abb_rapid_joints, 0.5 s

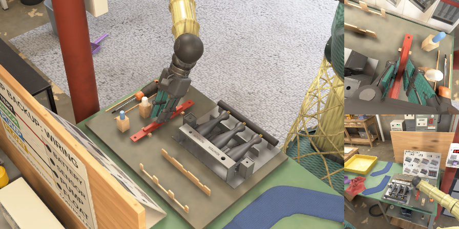R joints 121 85 46 125 58 62 63, 645 -500 62, 47 -12 -88, -26 -97 0, 20. Torso joints 610. Camera 1481 71 1108, -59 -37 -72, -54 84 1
MoveAbsJ [121.1,85.4,46.0,124.8,58.1,62.2,63.1], vmax, fine, tool0;
g_MoveTo 20.1;
Set_torso [610.5];

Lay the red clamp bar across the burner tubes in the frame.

MoveAbsJ [120.9,85.3,45.7,124.7,57.6,61.8,63.4], vmax, fine, tool0;
g_MoveTo 2.1;
